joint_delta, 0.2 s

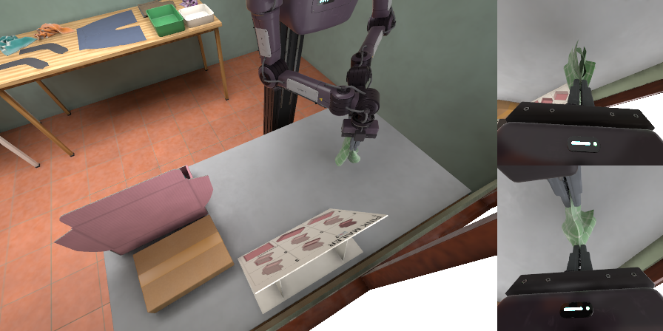R joints 3 -4 -20 93 -25 -91 84, 449 -28 191, 10 8 -99, 63 77 12, 2. L joints -3 30 -54 113 9 -61 10, 377 26 183, 48 -21 -85, 62 76 17, 3. Torso joints 944. Base. Camera 774 -606 885, -52 22 -83, 45 89 -4

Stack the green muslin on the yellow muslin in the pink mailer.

R454511518559529512535498 L506499518507422499472498
